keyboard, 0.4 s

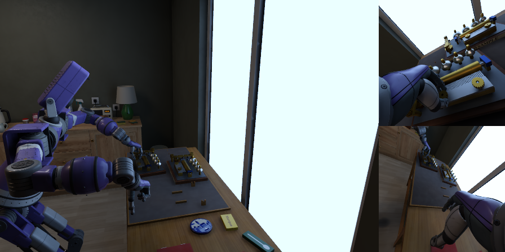R -197 542 809, 0 100 0, 31 0 95, 47, tips 15 4 124, 15 89 126, 7 43 74, -10 40 66. L -372 664 1559, 2 100 0, -84 2 -54, 18, tips 16 -31 124, 24 -63 125, 6 -63 125, -10 -41 57. Base. Camera 748, 0 27 96, 100 0 0

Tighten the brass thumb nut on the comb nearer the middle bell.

R> x1 L> s1 i1 e32 x15 thumb -1 0 0
